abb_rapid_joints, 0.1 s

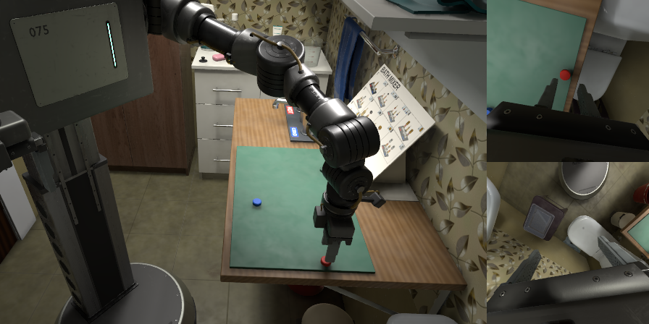R joints 142 39 -124 144 -60 24 -170, 349 -264 1209, 0 0 -100, 0 100 0, 110. L joints 83 6 -108 36 -73 11 -20, 665 199 950, 1 1 -100, 61 -80 0, 39. Torso joints 863. Base. Camera 840 -352 1561, -50 65 -58, 77 63 4
T_ROB_R: MoveAbsJ [141.9,38.6,-124.2,143.7,-59.6,24.3,-170.4], vmax, fine, tool0;
T_ROB_R: g_MoveTo 110.0;
T_ROB_L: MoveAbsJ [83.2,6.3,-108.0,36.2,-73.0,10.5,-20.1], vmax, fine, tool0;
T_ROB_L: g_MoveTo 38.7;
Set_torso [863.3];
Set_base [0.0,0.0,0.0];

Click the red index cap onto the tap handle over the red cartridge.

T_ROB_R: MoveAbsJ [141.9,38.6,-124.2,143.6,-59.6,24.4,-170.5], vmax, fine, tool0;
T_ROB_L: MoveAbsJ [83.1,6.4,-108.0,35.9,-73.0,11.0,-20.5], vmax, fine, tool0;
Set_base [0.0,0.0,-0.1];
